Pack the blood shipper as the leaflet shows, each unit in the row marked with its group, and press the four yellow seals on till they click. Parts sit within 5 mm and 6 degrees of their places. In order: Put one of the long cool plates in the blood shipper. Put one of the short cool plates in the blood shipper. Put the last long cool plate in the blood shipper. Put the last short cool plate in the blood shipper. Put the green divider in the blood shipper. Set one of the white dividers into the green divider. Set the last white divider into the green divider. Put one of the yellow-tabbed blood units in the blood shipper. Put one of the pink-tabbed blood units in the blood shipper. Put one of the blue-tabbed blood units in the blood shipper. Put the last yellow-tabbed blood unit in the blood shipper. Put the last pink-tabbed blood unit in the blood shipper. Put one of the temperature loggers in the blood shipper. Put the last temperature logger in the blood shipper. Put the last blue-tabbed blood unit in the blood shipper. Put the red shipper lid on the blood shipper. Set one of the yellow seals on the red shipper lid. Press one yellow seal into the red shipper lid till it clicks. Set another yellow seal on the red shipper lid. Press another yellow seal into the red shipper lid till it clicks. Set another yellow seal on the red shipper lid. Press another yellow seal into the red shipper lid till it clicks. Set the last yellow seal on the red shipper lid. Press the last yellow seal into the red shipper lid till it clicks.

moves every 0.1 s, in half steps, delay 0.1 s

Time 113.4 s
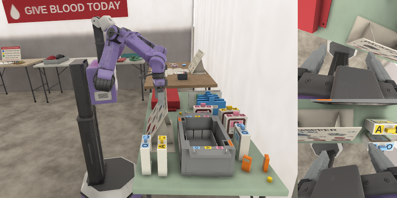C521 R509602509500600500512500401094e450514560 L517604612500600500512500401094e452519657

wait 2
R500502500e504492499 L500502500e504494499
Re508484498 Le506486498
Re514476496 Le509478496
Re517470495 Le511472495
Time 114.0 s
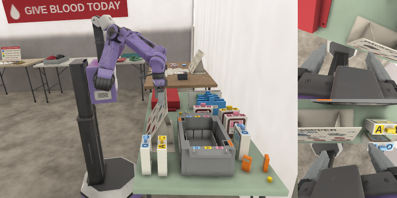C521 R509602509500600500512500401094e451512560 L517604612500600500512500401094e453518657

Re519464495 Le513468495
Re521460493 Le515464494
Re523458492 Le516462492
Re525458492 Le516462492
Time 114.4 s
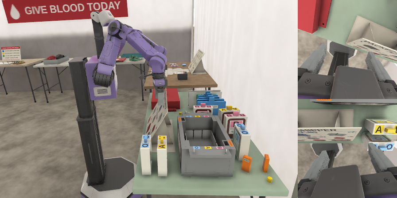C521 R509602509500600500512500401094e455506558 L517604612500600500512500401094e456512656

Re525460492 Le516466492
Re522464490 Le515468494
R500498500e518470491 L500498500e513474495
Re513476495 Le509480496
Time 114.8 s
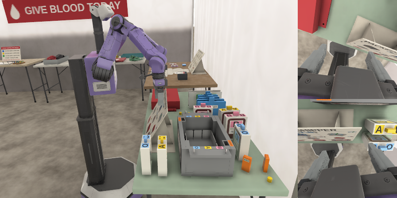C521 R509602509500600500512500401094e458500557 L517604612500600500512500401094e458507655

hold
hold
hold
hold
B500500499
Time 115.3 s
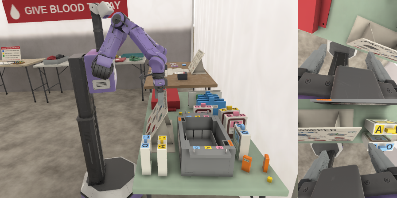C521 R509602509500600500512500401094e460498556 L517604612500600500512500401094e459505654

B498500493
B495500483
B491500471
R495498497 B488500460
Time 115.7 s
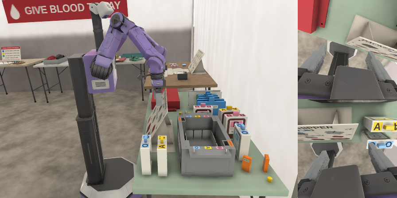C521 R505602506500600500509500400094e458498555 L516604609500600500509500400094e459505653

R494498495 L496498495 B485501450
B482501442
B479501435
R497500499 B478501430
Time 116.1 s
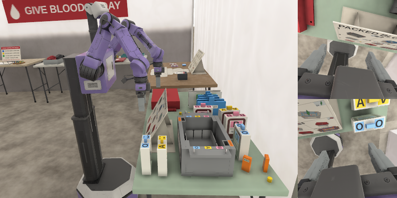C521 R483602491500600500494500400094e446497548 L510604591500600500494500400094e460505644

B477502423
B475502420
R497500499 B474502419
L497498500 B475502419
